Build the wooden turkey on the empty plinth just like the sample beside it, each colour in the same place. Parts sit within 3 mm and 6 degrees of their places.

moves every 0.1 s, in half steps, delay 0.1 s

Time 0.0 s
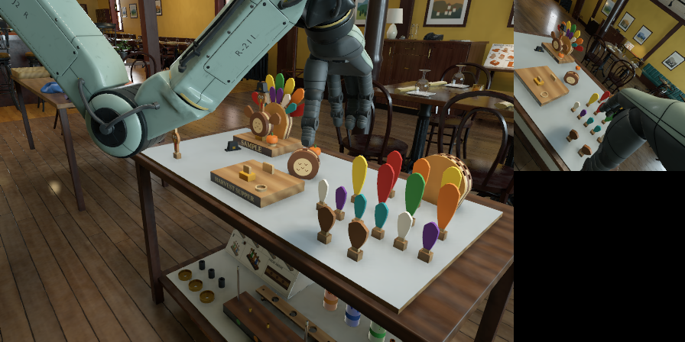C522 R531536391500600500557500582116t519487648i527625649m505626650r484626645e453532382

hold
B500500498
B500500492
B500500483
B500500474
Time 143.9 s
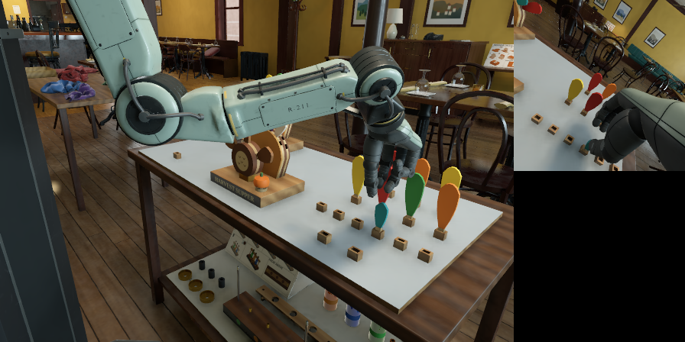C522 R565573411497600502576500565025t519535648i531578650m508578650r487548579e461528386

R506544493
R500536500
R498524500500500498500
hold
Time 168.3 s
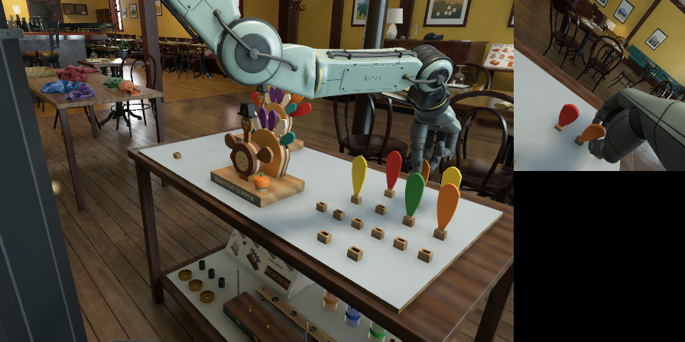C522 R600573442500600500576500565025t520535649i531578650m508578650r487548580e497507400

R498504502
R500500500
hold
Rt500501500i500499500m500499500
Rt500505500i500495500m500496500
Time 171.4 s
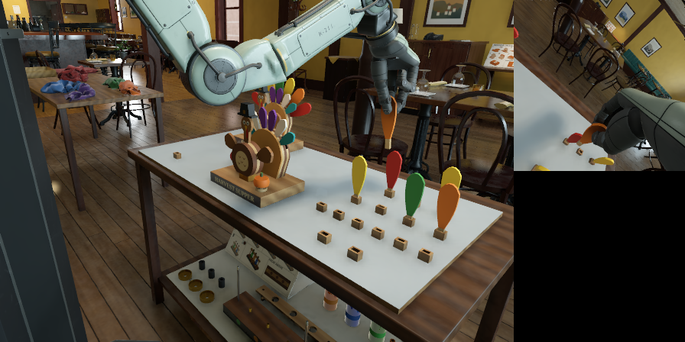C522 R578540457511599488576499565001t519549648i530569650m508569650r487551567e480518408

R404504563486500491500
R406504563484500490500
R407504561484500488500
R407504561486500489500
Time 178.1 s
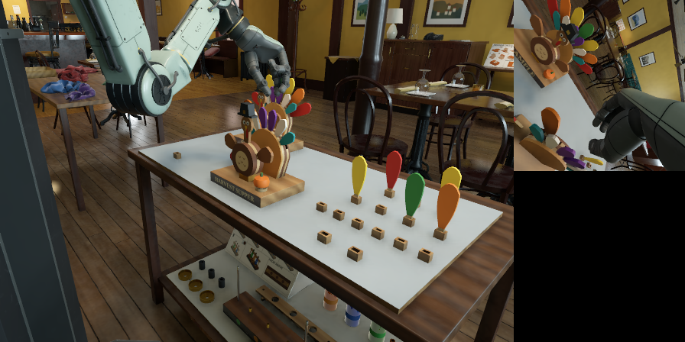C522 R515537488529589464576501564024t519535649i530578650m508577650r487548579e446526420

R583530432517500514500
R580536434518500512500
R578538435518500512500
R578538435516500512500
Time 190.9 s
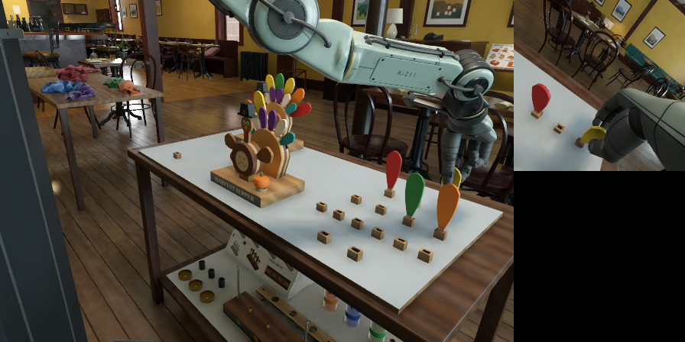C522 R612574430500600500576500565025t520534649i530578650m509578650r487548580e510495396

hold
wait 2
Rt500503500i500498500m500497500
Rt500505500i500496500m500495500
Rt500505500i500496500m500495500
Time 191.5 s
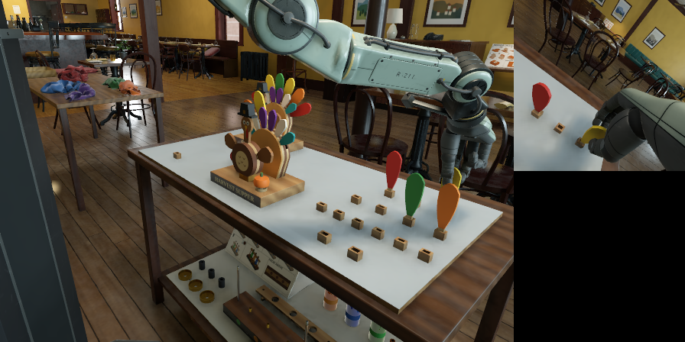C522 R612574430500600500576500565022t520536649i530577650m509577650r487548580e510495396

Rt499505500i500496500m500495500
Rt499504500i500496500m500495500
Rt500505500i500496500m500495500
Rt500505500i500495500m500495500
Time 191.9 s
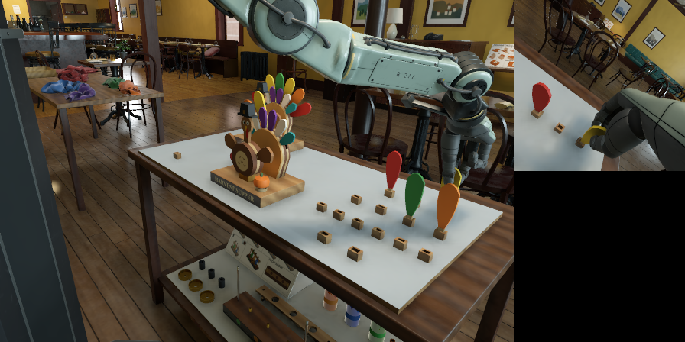C522 R612574430500600500576500565010t519542649i531571650m509570650r487548580e510495396

Rt500505500i500495500m500495500
Rt500505500i500495500m500497500
Rt500503499i500499500m499498499
Rt501511496i499497498m499495497r500500498
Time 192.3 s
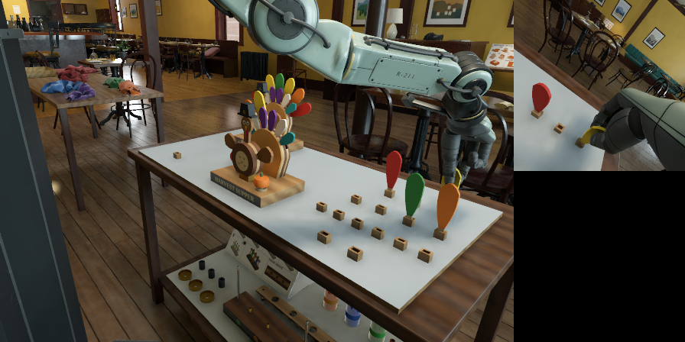C522 R613574430500600500576500565003t519545650i531567650m509567651r487548580e510495396

Rt502517494i498493497m499492496r500500496
R500496500t502520492i498491496m499491495
R500486500t502519493m499490496r500500496
R498474502r500500497
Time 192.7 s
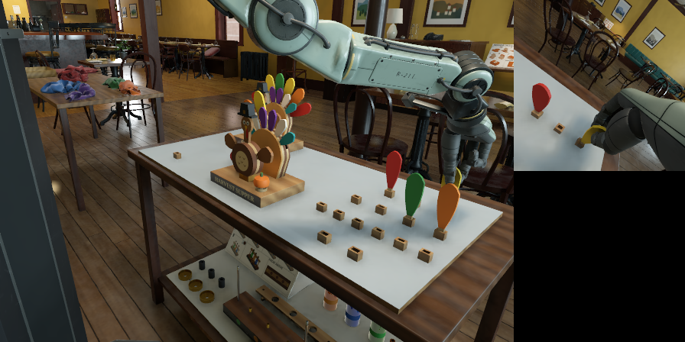C522 R613574430500600500576500565001t519547648i530567650m508566650r487548576e510495396

R487462505r500500497
R473456512502500502500m499490495r500501497
R457458519505500505500
R448462523507500506500r500501497
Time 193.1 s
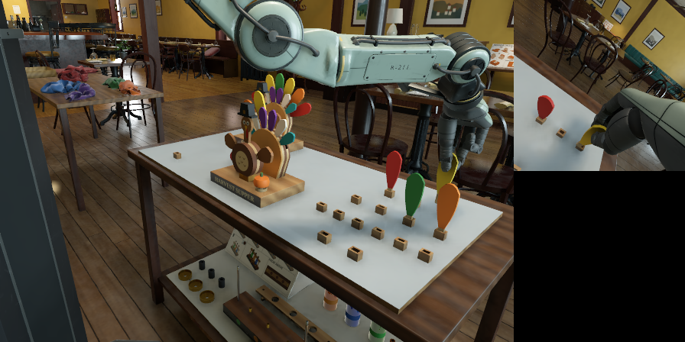C522 R608565432499600501576499565001t519547649i530567650m508566650r487549572e505501396

R437464527507500506500
R425462533507500508500r500501497
R418462537508500508500
R414460538508500508500
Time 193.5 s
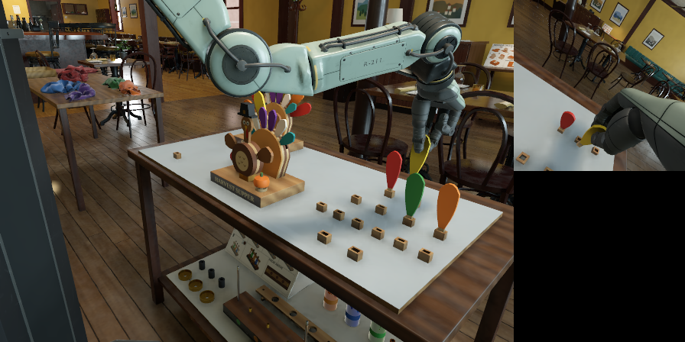C522 R593556439496600507576499564001t519547649i530567650m507566650r487550568e493511397

R414458538508500510500r499501499
R414458536508500510500
R416460537510500508500
R418462537510500508500
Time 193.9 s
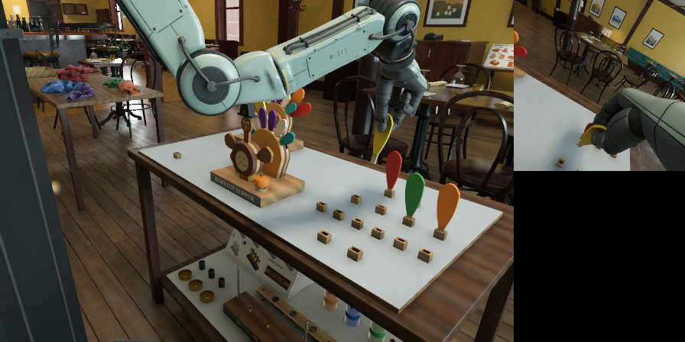C522 R574547448491599513577499564001t519547649i530567650m507566650r486551567e481519398

R416460537508500510500
R414460538508500510500
R416460539508500508500
R416458539508500508500
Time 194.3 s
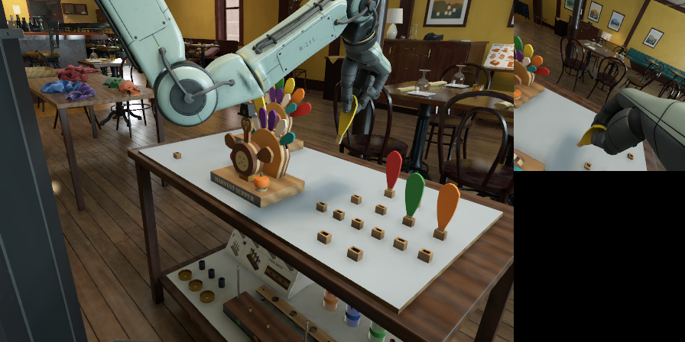C522 R555538456486597520577498563001t519547649i530567650m507566650r486551567e471524399

R416458539510500510500
R418462537510500510500
R421474532507500508500
R424492528507500508500t501518493
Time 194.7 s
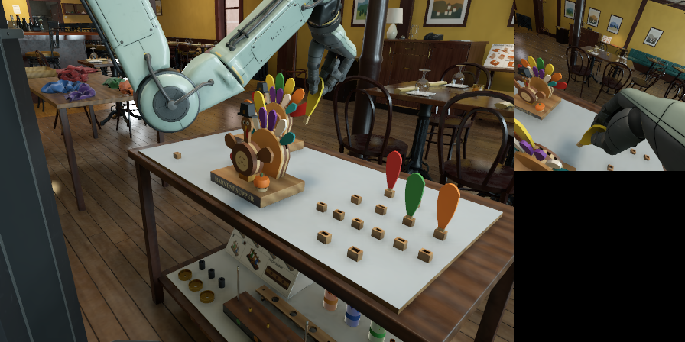C522 R536529464481595526578498563001t519547649i530567650m507566650r486551567e463527399

R438516521
R457536511
R476536507
R489524506502498502500
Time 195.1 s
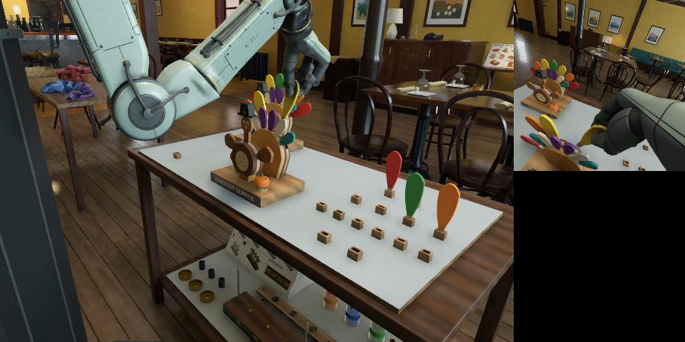C522 R524534468479594528578499562001t519547648i530567649m507566650r486551567e453530397

R498512502
R500504500
hold
hold
hold
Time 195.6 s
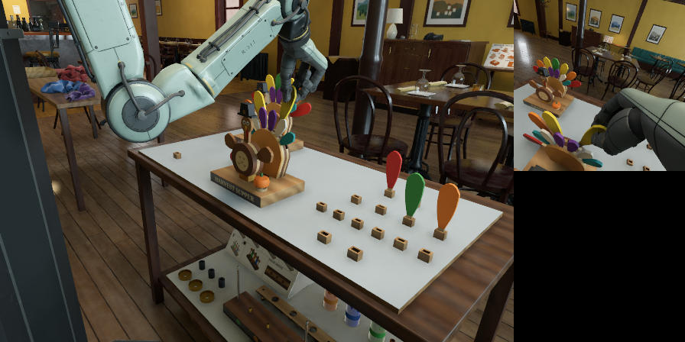C522 R523536469478593528578499563001t519547648i530567649m507566650r486551567e450530396

R500502500500500498500
R498506502
R497506503500498498500
R497508503
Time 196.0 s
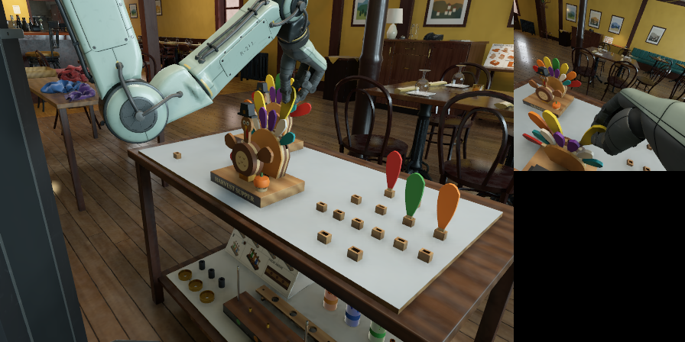C522 R523537469479594528578498563001t519547648i530567649m507566650r486551567e450530396

R498510502
R498510502
R497508503
R497508503
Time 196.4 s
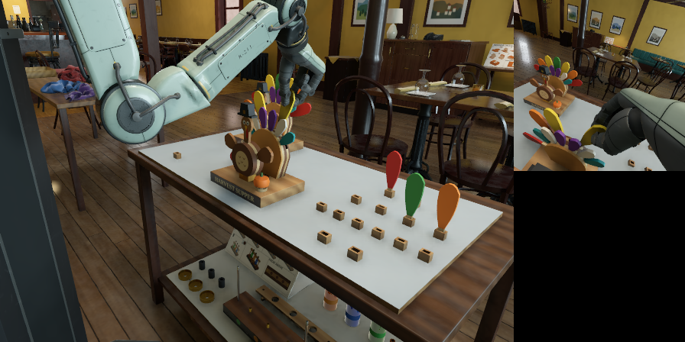C522 R522539470479594528577498564001t519547648i530567649m507566650r486551567e448531395

R498508502
R498510502
R497510503
R497508503
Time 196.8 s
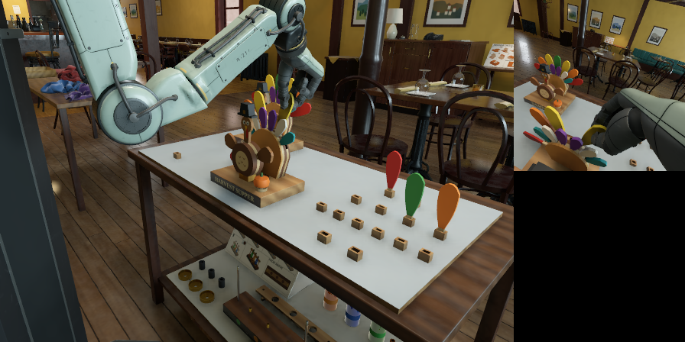C522 R522541470479594528577498564001t519547648i530567649m507566650r486551567e447531395

R497508503
R498508502
R500508502
R500508502
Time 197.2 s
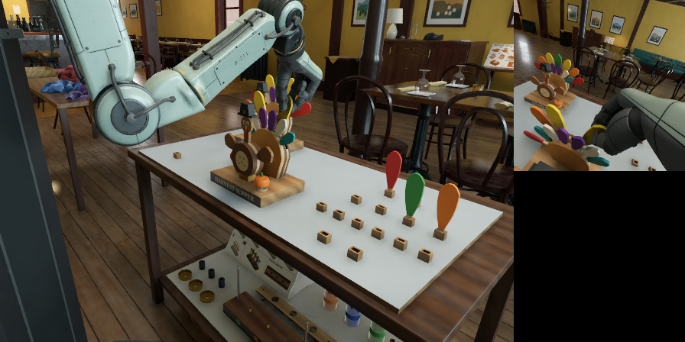C522 R521543471479594528577498564001t519547648i530567649m507566650r486551567e446531394

R498506502t500518494m500490495
hold
hold
R500502500t500516494i499492497m499491495
Rt500507498i499496499m499496498
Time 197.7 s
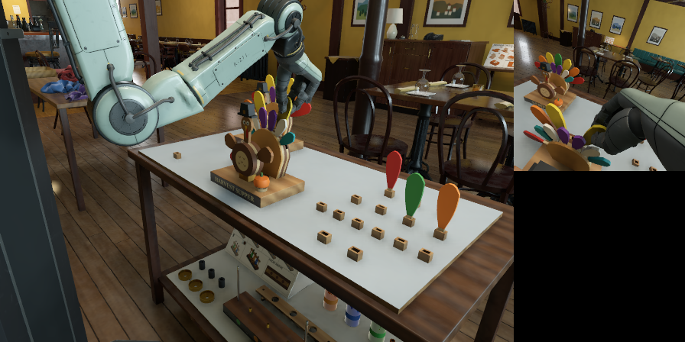C522 R521544471479594528577498564001t519547649i530567649m508566650r486551567e446531394

R500500500t500499500i499500500m499500500
Ri500501500m500501500
hold
Rt500500499i500501500m501501500
Rt500499500i500502500m500502500
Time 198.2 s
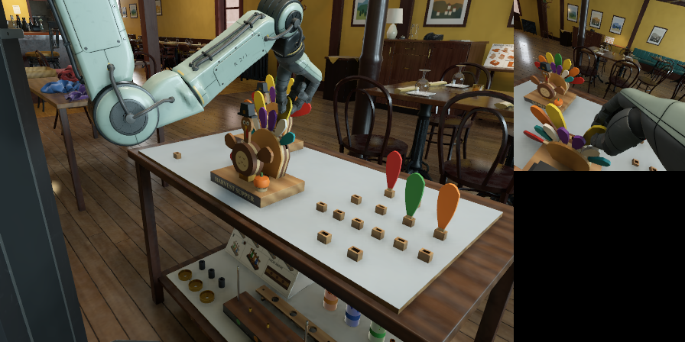C522 R521544471479594528577498564005t519544649i530568650m508567650r486551567e446531394

Rt500494500i500506500m500507500r500499502
R503490497t500490500i500509500m500510500r500498506
R506478493i500508500r501497508
R508462490i500504500r501498508
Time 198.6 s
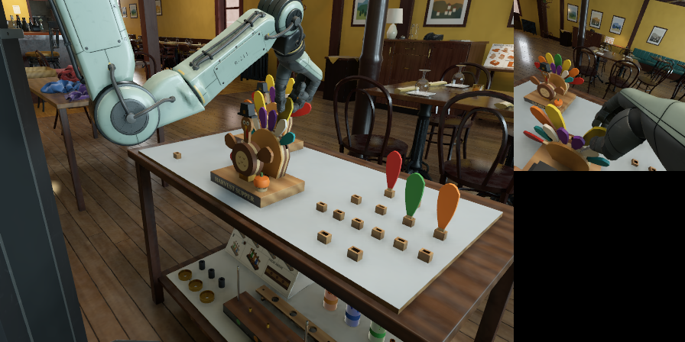C522 R521542471479594528577498564020t519537649i530576650m508576650r486550571e446531394

R514448485t501499500r500499506
R524444475498500500500r500500504
R536452465
R553480454495498497500
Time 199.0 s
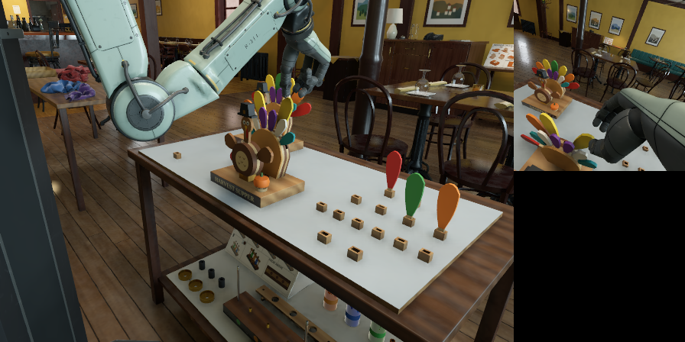C522 R525531466480594528577498563025t520535649i530578650m508578650r486548579e452530397

R567508447493498494500
R575524441491500494500
R577532437489500493500
R579534440492500492500
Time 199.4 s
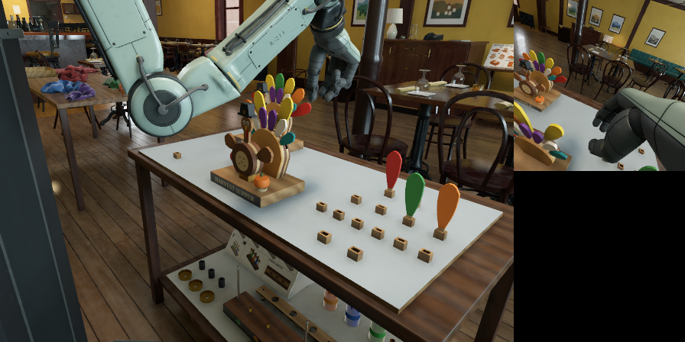C522 R541533453483596523577499564025t520535649i530578650m508578650r487548579e461528396

R577536441492500492500
R577534439490500492500
R577534439490500492500
R579536438490500492500
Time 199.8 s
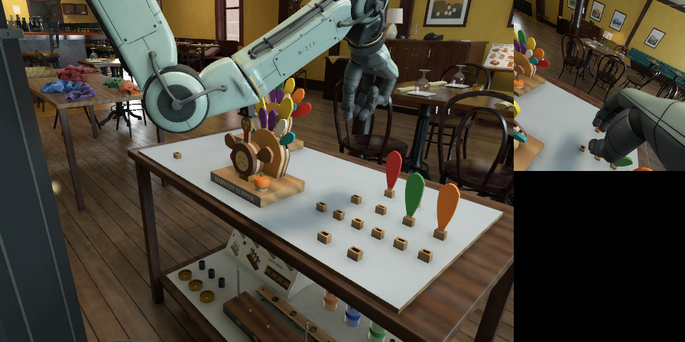C522 R559541439488598516576499565025t520535649i530578650m508578650r487548579e469525394

R579536438490502492500
R579534440492502492500
R577534441492500492500
R577534441490500490500
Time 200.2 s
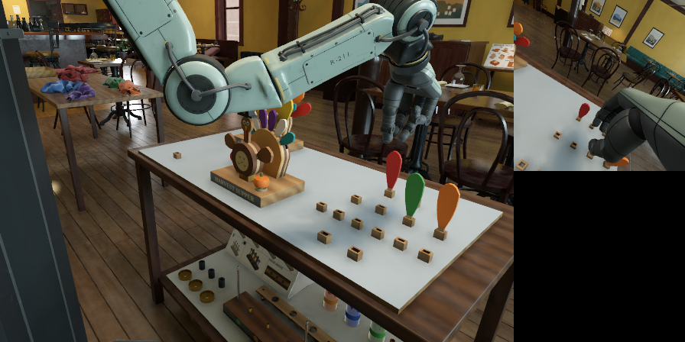C522 R576549425492599510576500565025t520535649i530578650m508578650r487548579e478521390

R577536439490500490500
R575536441490500492500
R569538448492500492500
R551546464493500492500
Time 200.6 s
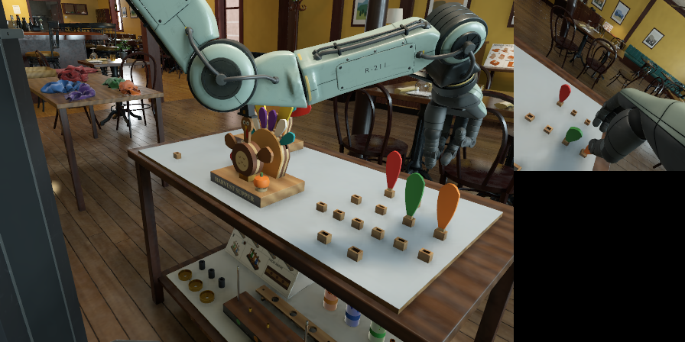C522 R594557412498600502576500565025t520535649i530578650m508578650r487548579e489515387

R529552480
R512554492
R502550498
R500540502
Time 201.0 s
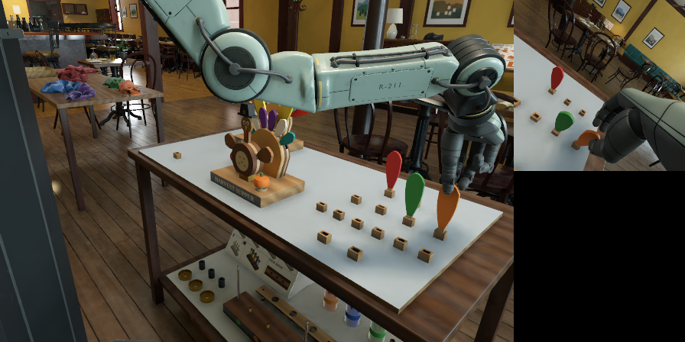C522 R600569407500600500576500565025t520535649i530578650m508578650r487548579e494511385

R500526502
R500512502
R498504500
hold
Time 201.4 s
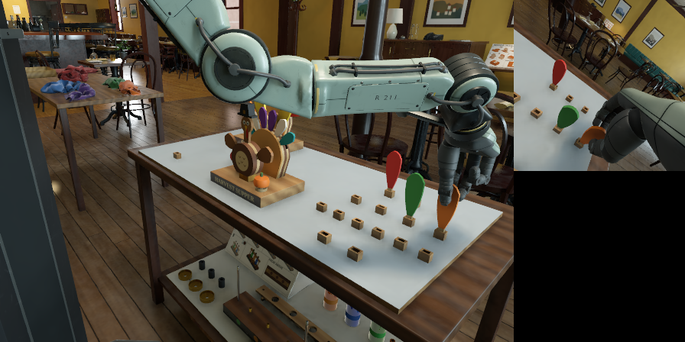C522 R600574407500600500576500565025t520535649i530578650m508578650r487548579e494511385

hold
Rt500501500m500497499
Rt500505500i500496500m500494499
hold
Rt500504500i500496500m500495500
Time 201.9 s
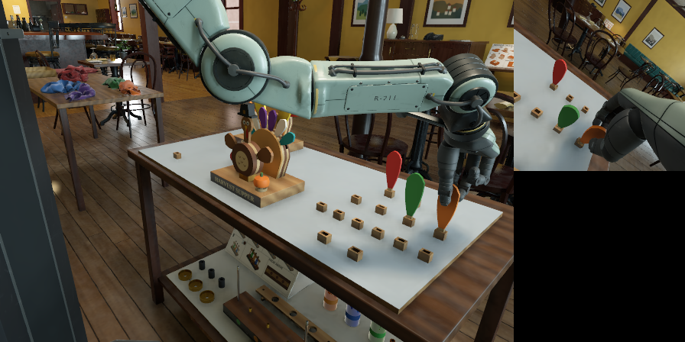C522 R599574407500600500576500565019t520537649i530576650m508574649r487548579e494512385

Rt500504500i500496500m500496500
Rt500504500i500496500m500496500
Rt500504500i500496500m500495500
Rt500504500i500496500m500496500
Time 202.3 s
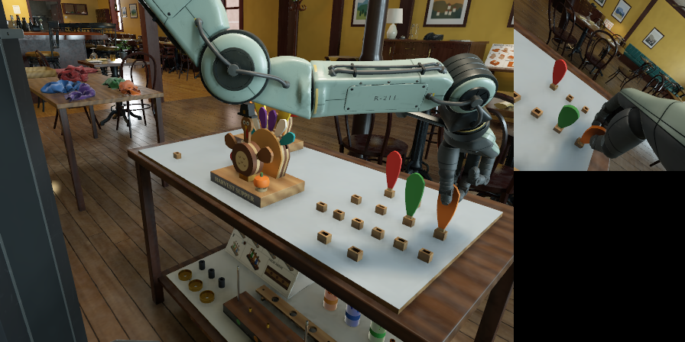C522 R599574407500600500576500565009t520542649i530571650m508569649r487548579e494512385

Rt499504500i500496500m500495500
Rt499499500i500495500m499500500
Ri500495500m500501500
Rt500505499i500499500m500497499
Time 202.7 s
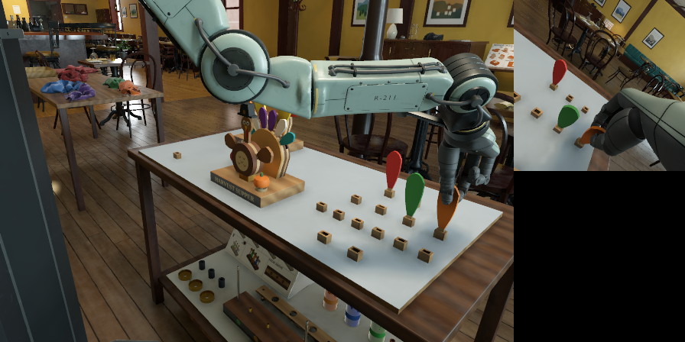C522 R599574407500600500576500565005t519543649i530566650m508566650r487548579e494512385

Rt501514496i499498498m500493497r500501498
Rt502520493i499495497m499491496r500500496
R500498500t502521493i498492497m499491496
R500488500t502519493r500500497
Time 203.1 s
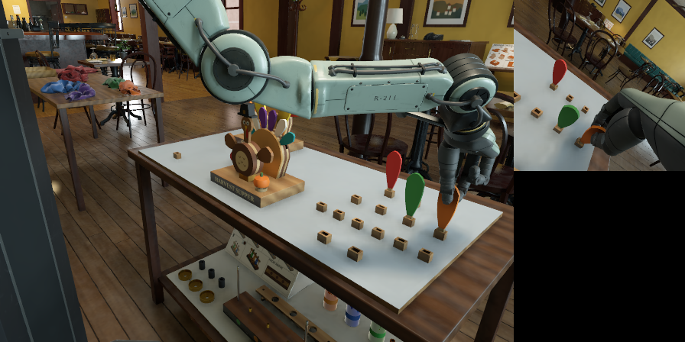C522 R599574407500600500576500565001t520546648i531567650m508565650r487549576e494512385

R500474500i498491496m499490495r500500497
R499454504r500500497
R499432506r500501497
R495412511502500502500i499491497r500501497
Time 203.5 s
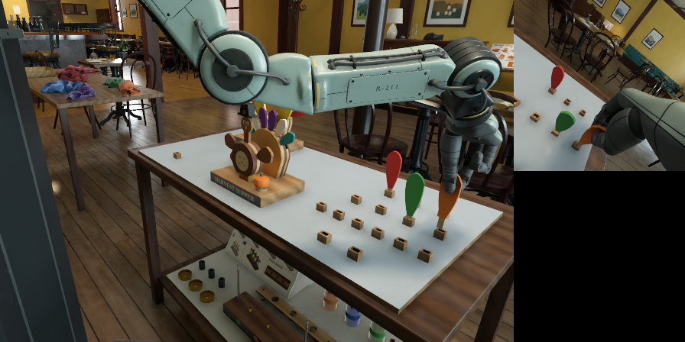C522 R599566408501600500576499565001t520546648i530567649m508565650r487548573e493512385

R494402517503500505500
R492400525505500505500r500501497
R489404532507500506500
R481422547512500511500
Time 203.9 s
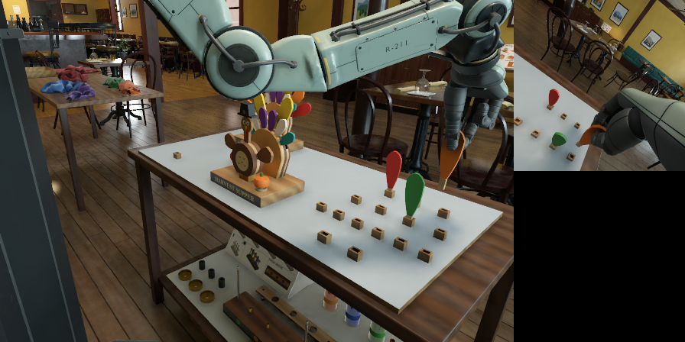C522 R597545412498600503576499565001t520546648i531567650m508565650r487550569e495510386

R472446561515500514500r500502499
R456470570519502516500
R438484574522502519500
R426492567524500520500
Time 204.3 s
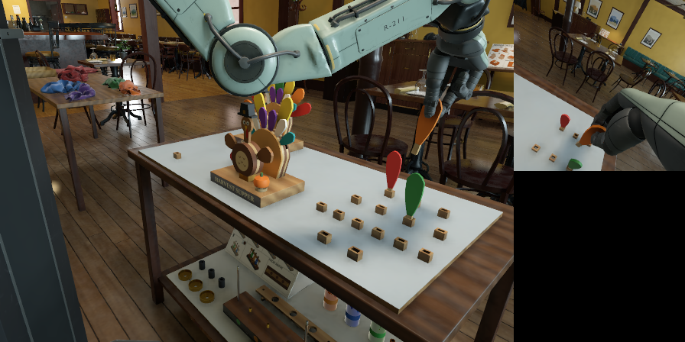C522 R589534427488598516577499564001t520546648i531567650m508565650r487552568e496509389

R417492559526500520500
R414494555526502522500
R413494552526502522500
R408494543524500520500
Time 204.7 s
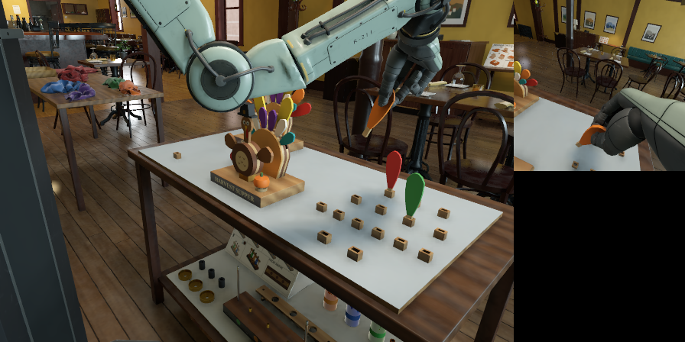C522 R570532441474591534578499563001t520546648i531567650m508565650r487552568e487516391

R407496533522500519500
R403498520522500519500
R403506511521500517500
R416528520516500512500
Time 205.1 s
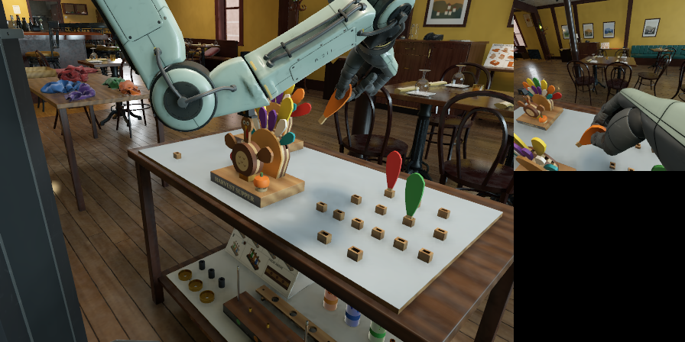C522 R548531448463580548578499562001t520546648i531567650m508565650r487552568e473524391

R431548532508500508500
R451556538
R467554538502500502500
R480538524
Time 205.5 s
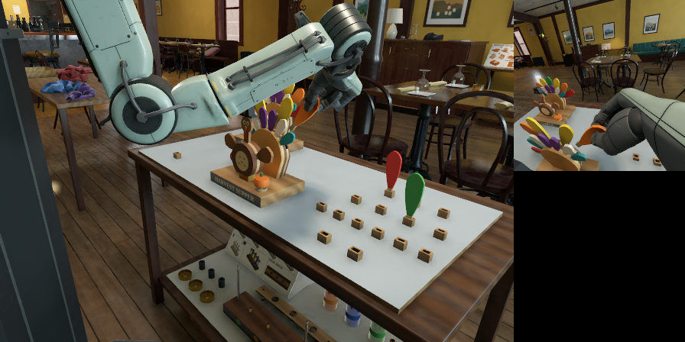C522 R534541455459575552578499562001t520546648i531567650m508565650r487552568e457529390

R489520512
R495508505
hold
hold
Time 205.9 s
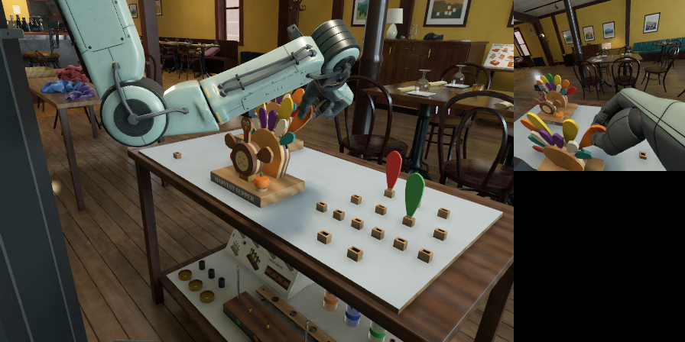C522 R532545458459575553578499562001t520546648i531567650m508565650r487552568e453530390

hold
R498500498507500495500
R497500497514502493500
hold
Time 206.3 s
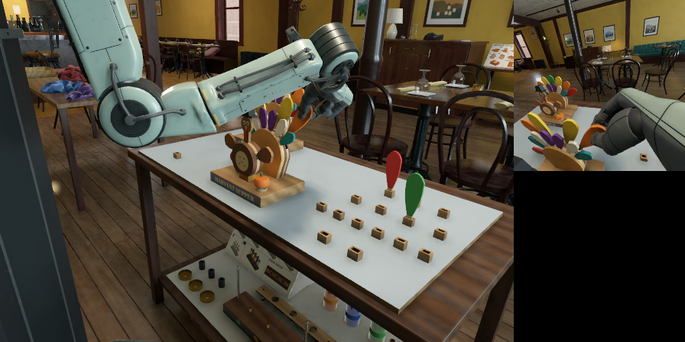C522 R532545458461574555579495562001t520546648i531567650m508565650r487552568e452530390

hold
hold
Rt501517494
R500500500502500500500
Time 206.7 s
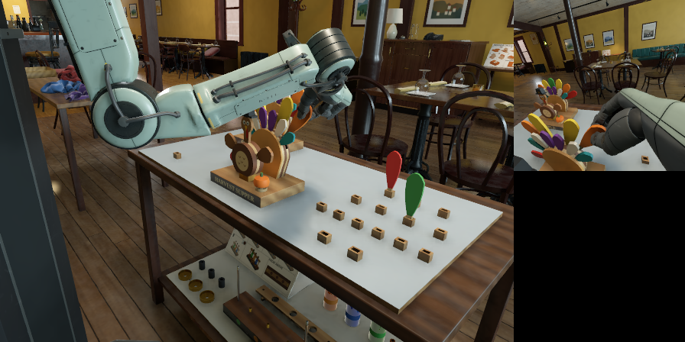C522 R532545458462573557579493561001t520546648i531567650m508565650r487552568e450531390

R498502502
R495506503502498502500
R495508505502498502500
R497508505
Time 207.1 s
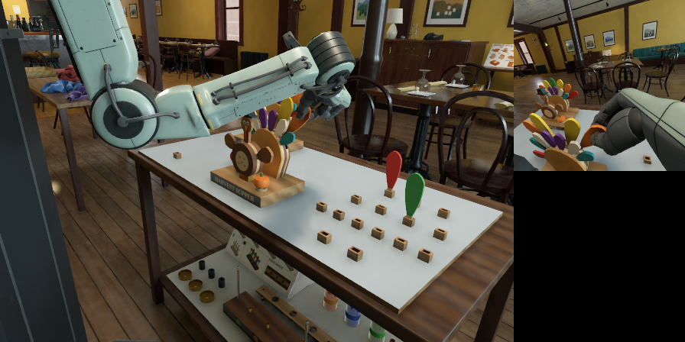C522 R531546458461571558578493562001t520546648i531566650m508565650r487552568e450531389

R497508505
R495508505
R495508505
R497506505
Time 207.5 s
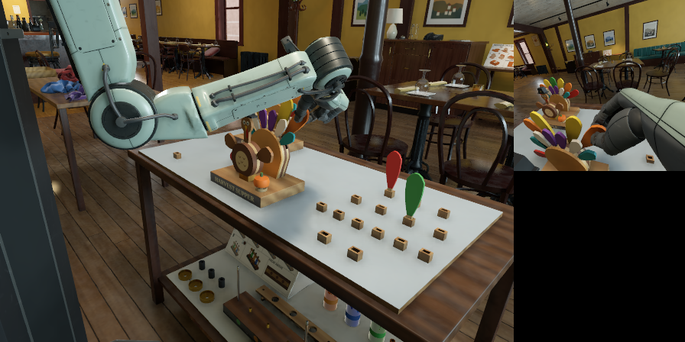C522 R530548460461571558578493562001t520546648i531566650m508565650r487552568e449531390

R497506505
R495508505
R495508505
R495508505
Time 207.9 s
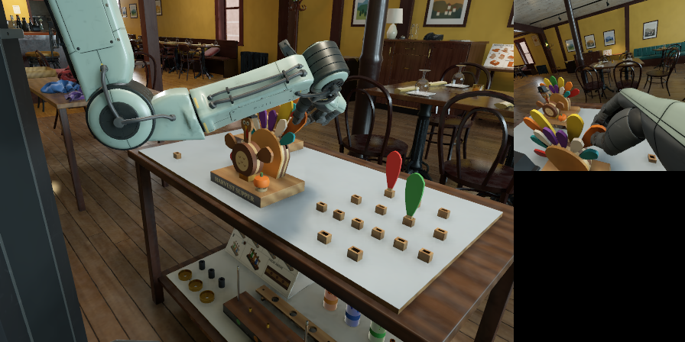C522 R529549461461571558578493562001t520546648i531566650m508565650r487552568e448531390

R497508505
R497506505
hold
hold
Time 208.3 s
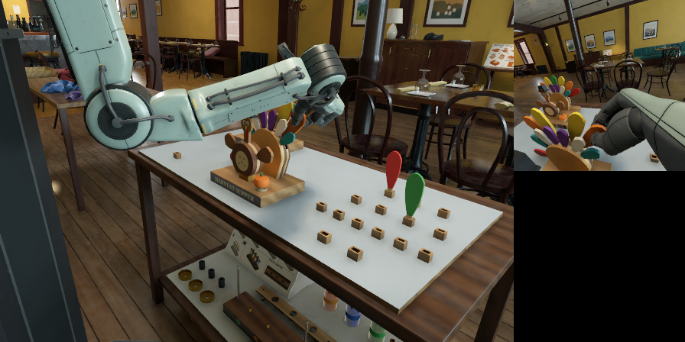C522 R529550462461571558578493562001t520546648i531566650m508565650r487552568e447531390

hold
Rt501513495i498493497m499492496
Rt500504499i499498499m500497499
Rt500499500i500501500m500501500
hold
Ri500501500m500501500
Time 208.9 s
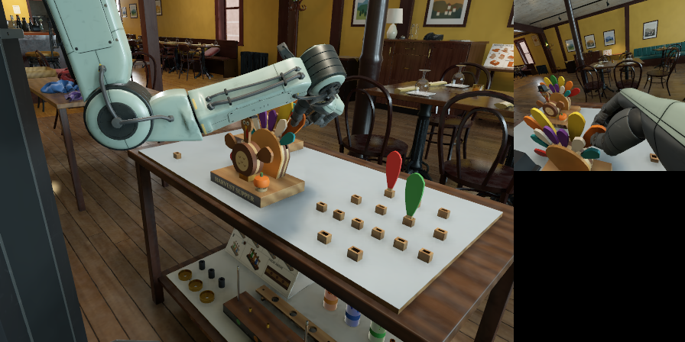C522 R529550462461571558578493562003t520545649i530567650m509566650r487552568e447531390

R500500500t500500499i500501500m500501500
Rt500498500i500503500m500503500
R502498498t500493500i500507500m500509500r500498503
R505492495t500490500i500509500m500510500r500497507
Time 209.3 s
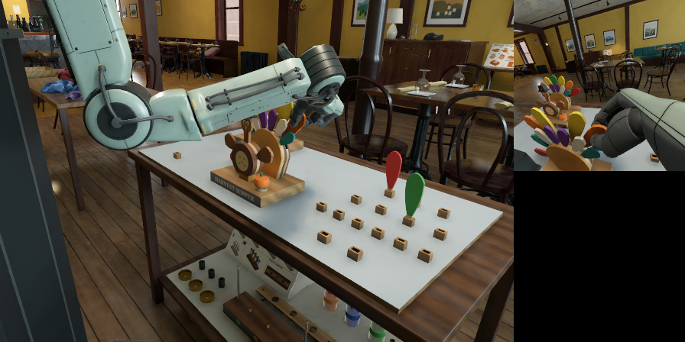C522 R528551462461571558578493562008t520543648i531570650m509569650r487552568e447531390

R509482488t500493500i500506500r500497508
R517468477r500499507
R527456469r500500505
R542456468495500497500r500500503
